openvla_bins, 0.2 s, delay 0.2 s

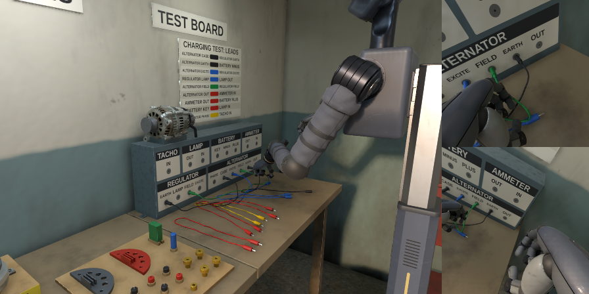R 444 -53 1496, -13 99 4, -79 -13 60, 9, tips 18 30 107, 18 64 108, 6 44 74, -10 40 66, -22 39 59. L 224 153 1448, 22 87 43, 73 14 -67, 8, tips 17 -30 106, 18 -64 107, 6 -43 74, -10 -41 66, -22 -40 59. Base. Camera 496, 0 -98 -21

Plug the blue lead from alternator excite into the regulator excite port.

128 128 128 128 128 128 22 128 128 128 128 128 128 128 128 128 128 128 128 128 128 128 128 128 128 128 128 128 22 128 128 128 128 128 128 128 128 128 128 128 128 128 128 128 128 128 128
